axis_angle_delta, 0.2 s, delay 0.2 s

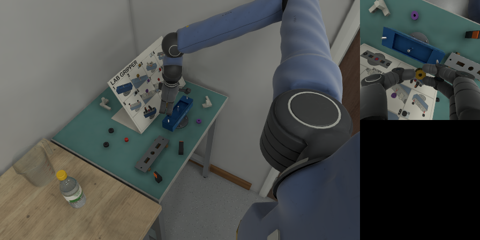R 319 -813 145, 9 -20 -98, 25 95 -17, 13, tips 0 -21 158, 15 14 160, -15 16 161. Base. Camera 313 60 1071, -4 -65 -76, -100 5 0

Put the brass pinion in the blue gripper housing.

position: -3.2 -3.8 -2.8; rotation: 0.53 0.14 -0.84 21.8; gripper: 0.0; thumb: 0.0 0.3 -0.1; index: 0.0 -0.1 -0.1; middle: 0.0 -0.4 -0.2
